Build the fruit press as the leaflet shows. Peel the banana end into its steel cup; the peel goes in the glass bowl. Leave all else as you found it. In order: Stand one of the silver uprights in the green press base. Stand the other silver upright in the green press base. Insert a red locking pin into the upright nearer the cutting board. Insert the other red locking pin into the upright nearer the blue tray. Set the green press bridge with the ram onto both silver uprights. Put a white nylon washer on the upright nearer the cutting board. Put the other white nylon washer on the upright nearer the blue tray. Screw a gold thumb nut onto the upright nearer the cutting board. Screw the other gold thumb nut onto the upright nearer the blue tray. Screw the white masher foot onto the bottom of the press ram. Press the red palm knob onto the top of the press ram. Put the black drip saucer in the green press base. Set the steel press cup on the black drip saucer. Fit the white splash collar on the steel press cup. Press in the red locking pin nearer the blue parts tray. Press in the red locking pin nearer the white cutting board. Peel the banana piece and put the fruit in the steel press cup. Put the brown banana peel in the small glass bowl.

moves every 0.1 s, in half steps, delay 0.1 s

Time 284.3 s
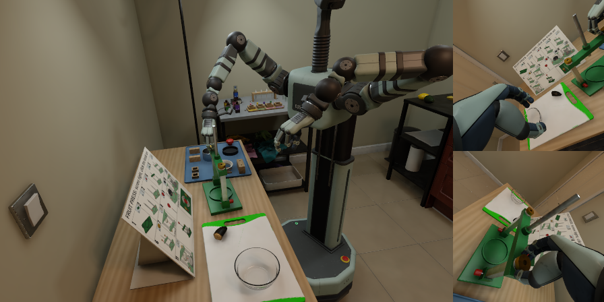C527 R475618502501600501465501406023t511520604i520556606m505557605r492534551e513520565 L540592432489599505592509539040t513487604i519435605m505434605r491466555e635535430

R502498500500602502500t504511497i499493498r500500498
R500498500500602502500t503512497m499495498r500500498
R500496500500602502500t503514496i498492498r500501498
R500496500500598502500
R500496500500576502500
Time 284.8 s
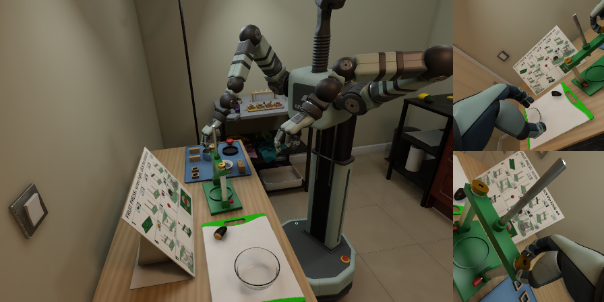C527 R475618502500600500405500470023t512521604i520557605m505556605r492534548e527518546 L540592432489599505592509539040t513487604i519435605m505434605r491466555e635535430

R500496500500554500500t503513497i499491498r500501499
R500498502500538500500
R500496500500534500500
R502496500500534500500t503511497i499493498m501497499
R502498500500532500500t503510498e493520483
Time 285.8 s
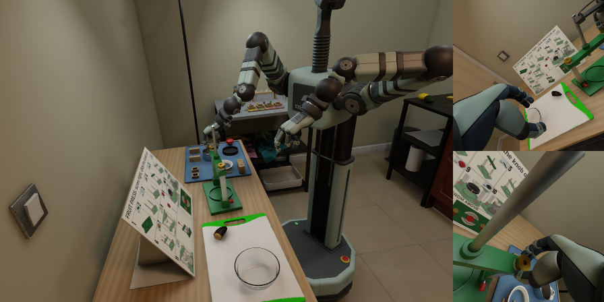C527 R475618502500600500403500525023t511521604i520557606m505556605r492536547e529523537 L540592432488599505592509539040t513487604i519435605m505434605r491466555e635535430

Rt501503500i500497500m501499500
Rt500499500i500500499m501500500
R502498502500498500500t500499500i500501499m500501500
R502498502500496500500m500501500
R502496502500492500500t501499500i500501500m500501500
R502496502500482500500t501497500i500503500m500503500
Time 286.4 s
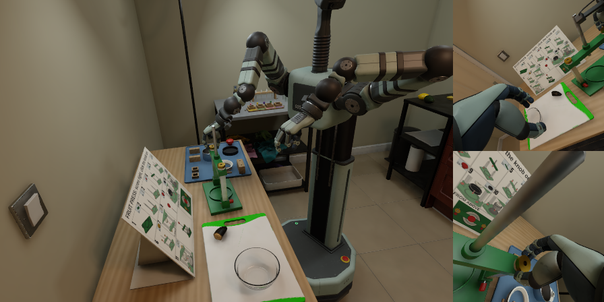C527 R475618501500600501403500522027t511519604i520558605m505559605r492536547e529523537 L540592432488599505592509539040t513487604i519435605m505434605r491466555e635535430

R499498504500450500500t501493500i500507500m500507500r500499502
R499500506498418498500t501494500i500507500r500499504
R501500506498402498500t501497500r500499506
R501500504498398498500
R502500502498398500500r500499504
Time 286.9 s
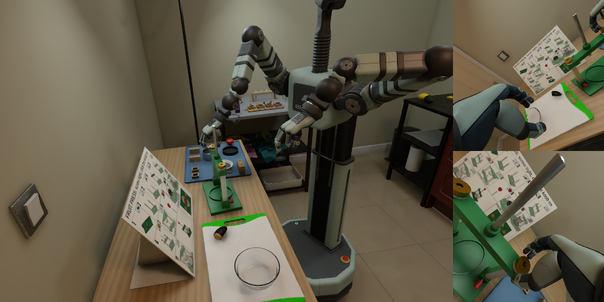C527 R475618501500600500415501448040t512513604i520566605m505565605r492534553e523517552 L540592432488599505592509539040t513487604i519435605m505434605r491466555e635535430

R502500502498398500500
R502500500500398500500r500500502
R502498500500396500500
R502498502498396500500
R502498502498396500500
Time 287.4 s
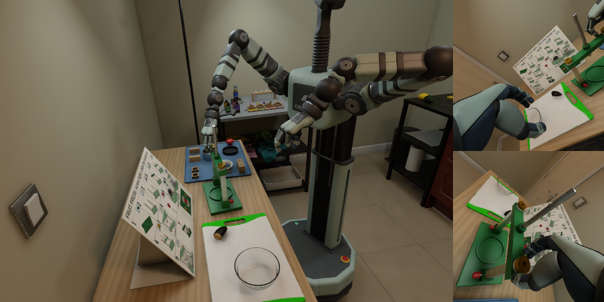C527 R475618501500600500480500402040t512513604i520566605m505566605r492534555e509523569 L540592432488599505592509539040t513487604i519435605m505434605r491466555e635535430

R502500502498396500500
R502500500500398500500
R504500501500398498500
R504498501500398498500
R503498505500398500500
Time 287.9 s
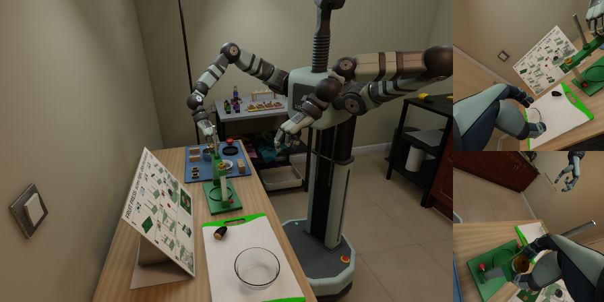C527 R475618501500600500566500425040t512513604i520566605m505566605r492534555e500537563 L540592432488599505592509539040t513487604i519435605m505434605r491466555e635535430

R503498505500404500500
R503500505500438500500
hold
R504498503500496500500
hold
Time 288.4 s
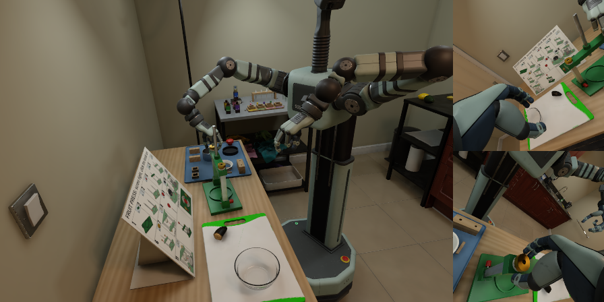C527 R475618501500600500593500462040t512513604i520566605m505566605r492534555e496547557 L540592432488599505592509539040t513487604i519435605m505434605r491466555e636535430

R501498504
Rt500502500i500498500m500498500
Rt501503500
R499500504t501508499i499496500m500496499r500500499
R501500504t500501500i500499500m500499500r500499500
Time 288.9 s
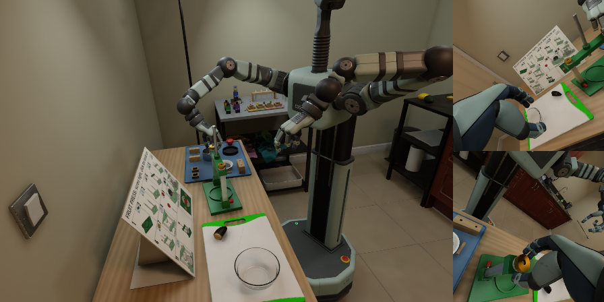C527 R475618501500600500593500462035t513516604i520563605m505563605r492534555e496547557 L540592432489599505592509539040t513487604i519435605m505434605r491466555e636535430

hold
Rr500500501
hold
Rt500501500i500498500m500498500
Rt500505500i500495500m500495500
Rm500495500
Rt500505500i500495500m500495500
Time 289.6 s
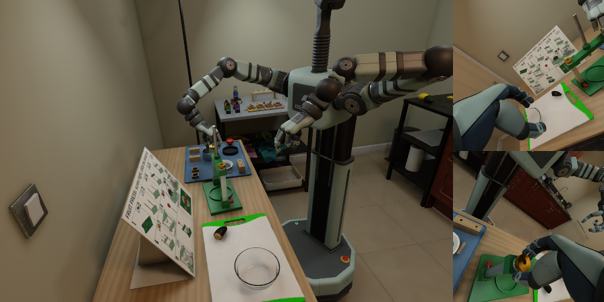C527 R475618501500600500593500462028t513519604i520559605m505559605r492534556e496547557 L540592432488599505592509539040t513487604i519435605m505434605r491466555e636535430

Rt500504500i500495500m500495500
Rt500499500i500499500m500495500
Rt500507499i499497499m500497499r500500499
Rt502520494i498491497m500492496r500500498
Rt503530489i498486496m499488494r500500497
Ri498486496
Rt503529488i498484495m500486494r500500498
Rr500500498
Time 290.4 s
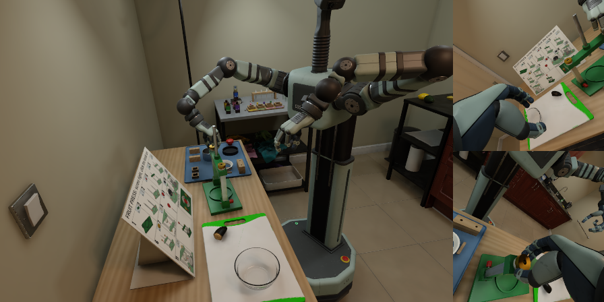C527 R475618501500600500593500462022t513522604i520557605m505556605r492534552e496547557 L540592432489599505592509539040t513487604i519435605m505434605r491466555e636535430

Rt503529488r500500498
R502498502502500500500t503530488i498483495m499485494r500500498
Rt503530487r500500498
R501498504500500500500t503531486i497483494m499485493r500500498
R501498504498502500500t503532486r500500498
R501498504500510500500
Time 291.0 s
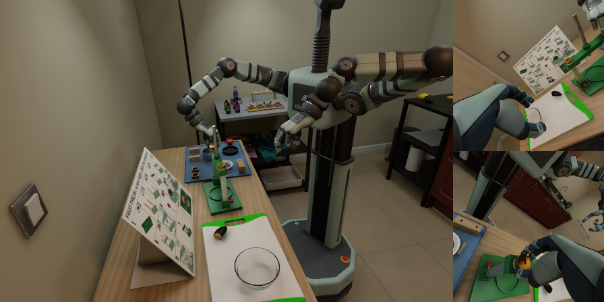C527 R475618501500600500593500462021t513522604i521557605m505555605r492534549e496547557 L540592432488599505592509539040t513487604i519435605m505434605r491466555e636535430

R502498502500516500500
R502498502500520500500m500485493r500501499
R502498502500522500500
R502498502500522500500
R502498502500522500500
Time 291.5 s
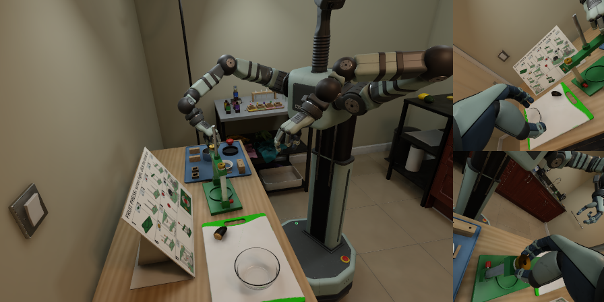C527 R475618502500600501586500448021t511522604i520556605m506556605r492535548e497544559 L540592432488599505592509539040t513487604i519435605m505434605r491466555e636535430

R502498502500522500500r499501499
R501498504500522500500
R502498502500522502500
R502498502500522502500
R502498502500522500500t508532486m499484493
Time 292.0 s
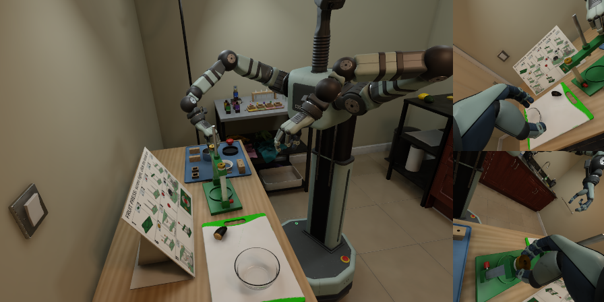C527 R475618502500600501574500433021t510522604i520556605m506556605r491536547e499539562 L540592432489599505592509539040t513487604i519435605m505434605r491466555e636535430

R502498502500522500500
R502498502500522500500
R502500502500522500500
R502498502500522500500
R502498502500522500500
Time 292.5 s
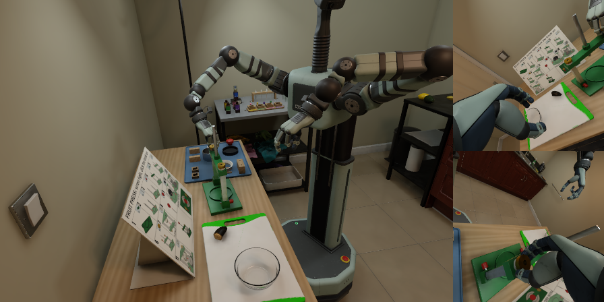C527 R475618502501600500559500420021t510522604i520556605m506556605r491536547e500535564 L540592432489599505592509539040t513487604i519435605m505434605r491466555e635535430

R502498502500522500500e504490515
R502498502500524502500t509532486i497483494
R502500502500522502500
R502498502500520500500
R502498502500514500500
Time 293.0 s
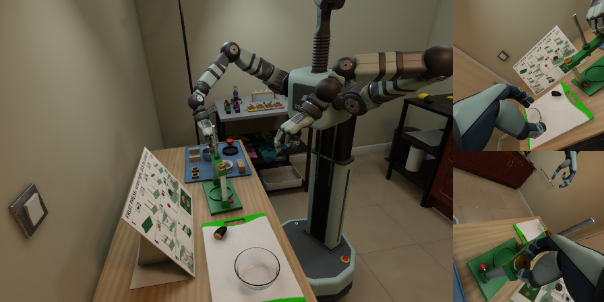C527 R475618502500600500543500410021t511522604i520556605m506556605r491536547e502532567 L540592432489599505592509539040t513487604i519435605m505434605r491466555e635535430

hold
hold
R502500502500508500500
R501500504500516500500
R501498504500520500500
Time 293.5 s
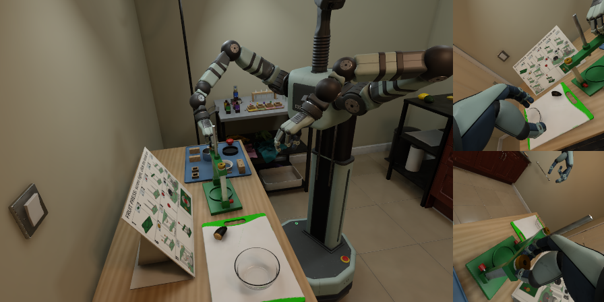C527 R475618502501600500536500407021t511522604i520556605m506556605r491536547e503530568 L540592432489599505592509539040t513487604i519435605m505434605r491466555e635535430

R502498502500520500500t510532486
R502498502500520500500
R501500504500520500500
R502500502500520500500
R502498502500520500500
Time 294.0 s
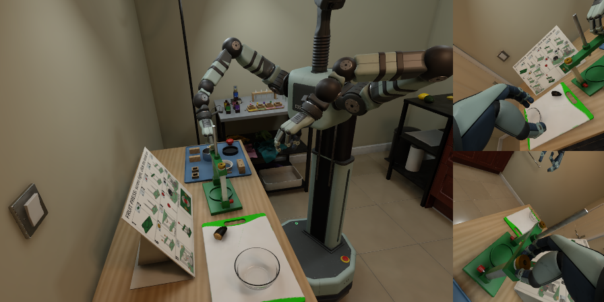C527 R475618502501600500518500402021t511522604i520556605m506556605r491536547e504528569 L540592432489599505592509539040t513487604i519435605m505434605r491466555e635535430

R502498502500516500500
R502500502500510500500
R500500502500508500500
R500498502500508500500t511532485
R502498502500508500500
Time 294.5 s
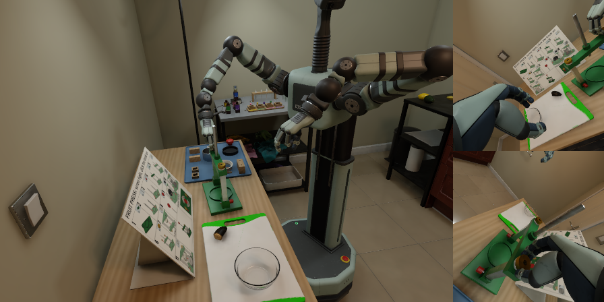C527 R475618502501600500509500400021t511522604i520556605m506556605r491536547e505527570 L540592432488599505592509539040t513487604i519435605m505434605r491466555e635535430

R502500502500508502500
R502500502500508502500
R502498502500498500500
hold
hold
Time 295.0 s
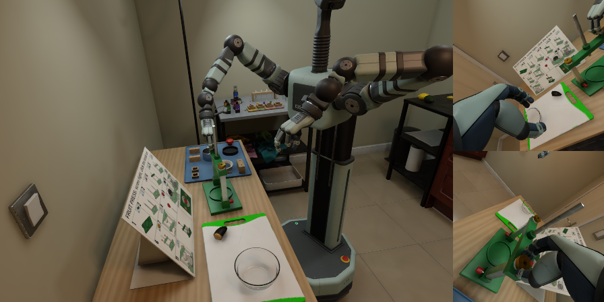C527 R475618502501600500507500400021t512522604i520556605m506556605r491536547e506526570 L540592432488599505592509539040t513487604i519435605m505434605r491466555e635535430

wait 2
Rt506517495i498491498m499491497
Rt500499500i500499500m500499500
Ri500501500m500501500
hold
Rt501500500i500501500m500501500
Ri500501500
